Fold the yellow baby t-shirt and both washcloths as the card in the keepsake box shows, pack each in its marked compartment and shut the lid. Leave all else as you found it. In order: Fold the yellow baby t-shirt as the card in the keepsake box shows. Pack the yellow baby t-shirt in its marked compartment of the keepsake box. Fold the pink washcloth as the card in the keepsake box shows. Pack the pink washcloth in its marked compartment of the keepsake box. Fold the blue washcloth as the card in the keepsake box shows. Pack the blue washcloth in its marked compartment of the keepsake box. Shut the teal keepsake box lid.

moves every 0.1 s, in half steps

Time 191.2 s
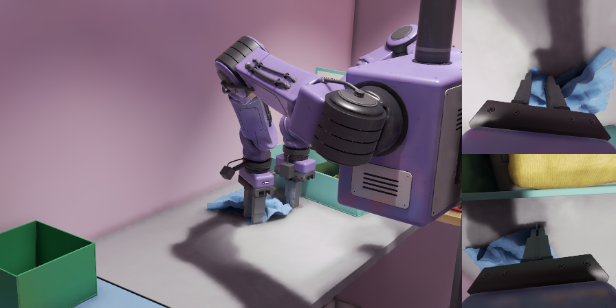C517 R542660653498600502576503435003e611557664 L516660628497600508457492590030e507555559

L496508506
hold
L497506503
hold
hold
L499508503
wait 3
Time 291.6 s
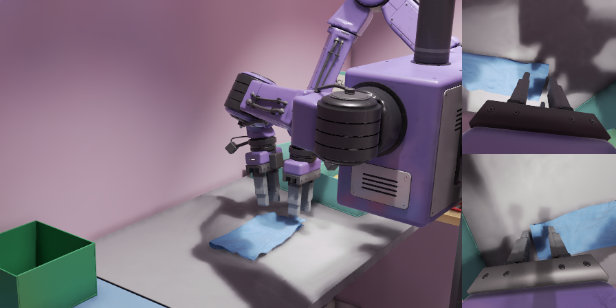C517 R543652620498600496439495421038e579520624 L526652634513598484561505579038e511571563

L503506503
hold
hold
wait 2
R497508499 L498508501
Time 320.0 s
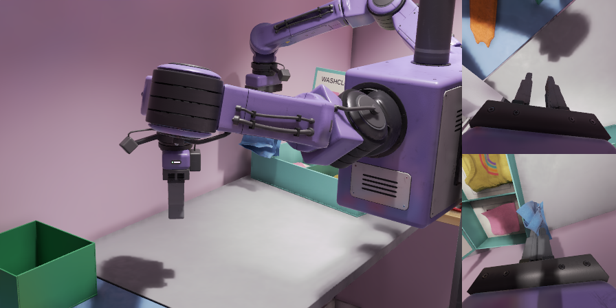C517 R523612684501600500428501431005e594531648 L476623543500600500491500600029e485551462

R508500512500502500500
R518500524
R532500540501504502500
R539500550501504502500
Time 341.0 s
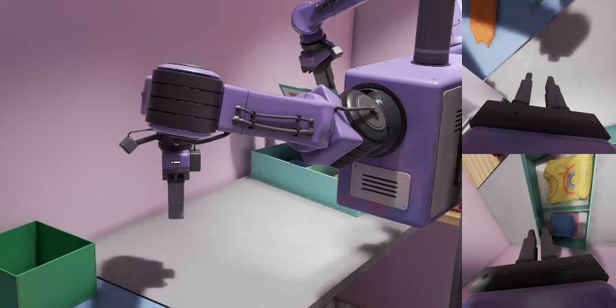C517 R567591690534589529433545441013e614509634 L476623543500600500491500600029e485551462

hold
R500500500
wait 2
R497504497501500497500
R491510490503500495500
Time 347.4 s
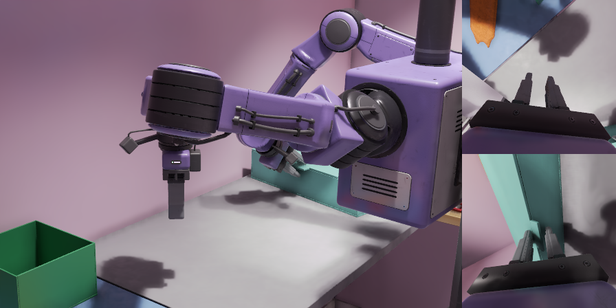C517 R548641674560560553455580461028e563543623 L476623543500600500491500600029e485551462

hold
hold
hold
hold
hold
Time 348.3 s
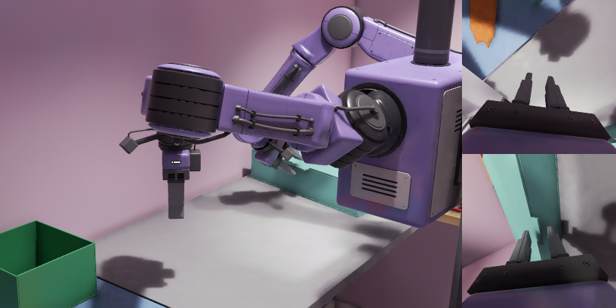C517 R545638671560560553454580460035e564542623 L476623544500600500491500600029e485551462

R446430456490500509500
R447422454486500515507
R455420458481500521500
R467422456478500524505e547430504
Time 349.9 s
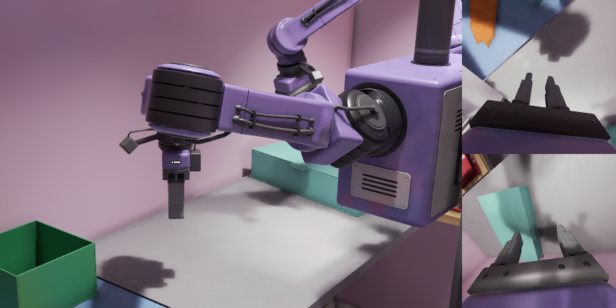C517 R545601638523595521429531437071e604505623 L476623543500600500491500600029e485551462

hold
hold
hold
hold
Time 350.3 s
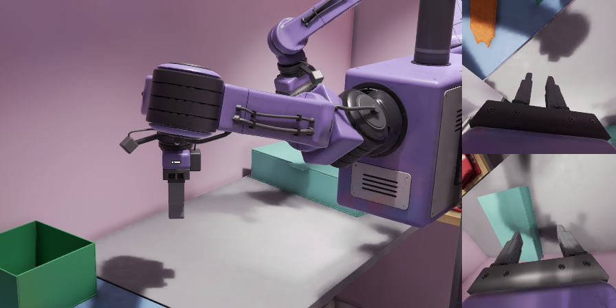C517 R545601638523595521429531437071e604505623 L476623543500600500491500600029e485551462

hold
hold
hold
hold
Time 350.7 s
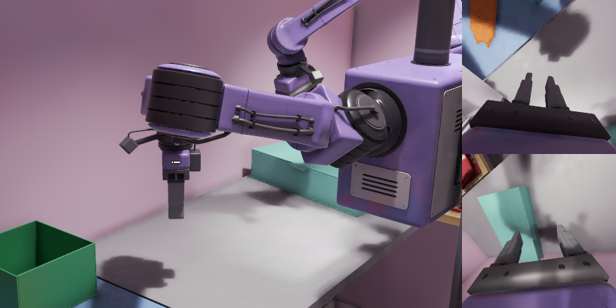C517 R545601638523595521429531437071e604505623 L476623543500600500491500600029e485551462

hold
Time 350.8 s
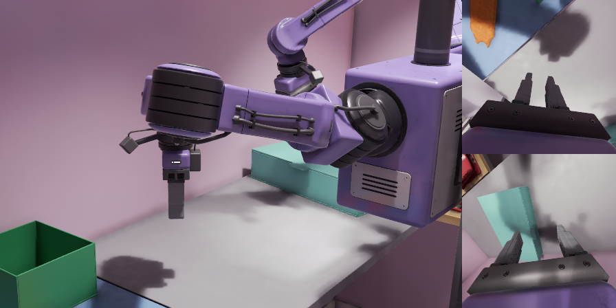C517 R545601638523595521429531437071e604505623 L476623543500600500491500600029e485551462

hold
hold
hold
R500500500
done
